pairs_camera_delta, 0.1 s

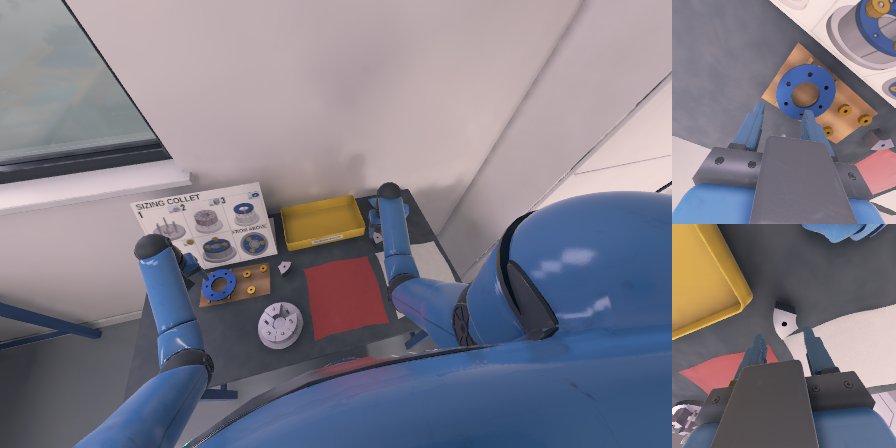R 169 36 951, 0 59 81, 100 -5 4, 54. L -463 191 798, 0 58 82, 80 -48 34, 54. Base. Camera 876, 0 -58 -81

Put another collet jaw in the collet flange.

R: position x=+5 y=+2 z=+11 rotation rx=+0.5 ry=+0.0 rz=+0.0 | L: position x=+0 y=+0 z=+0 | base forward=+0 left=+0 turn_left=+0.0
